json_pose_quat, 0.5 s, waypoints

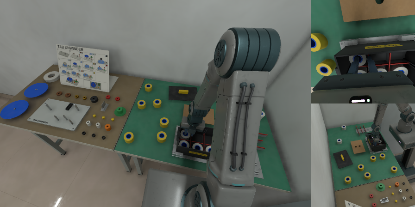R 412 42 858, 0 1 -100, -6 -100 -1, 26. Base. Camera 0 163 1570, 64 11 -76, 17 -99 0
{"arm": {"position": [0.412, 0.042, 0.858], "rotation": [0.003, -0.999, 0.032, -0.001], "gripper": 0.026}, "base": [0.000, 0.000, 0.000]}

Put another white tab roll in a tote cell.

{"arm": {"position": [0.422, 0.022, 0.947], "rotation": [0.001, -1.000, 0.031, -0.003], "gripper": 0.027}, "base": [0.000, 0.000, -0.001]}
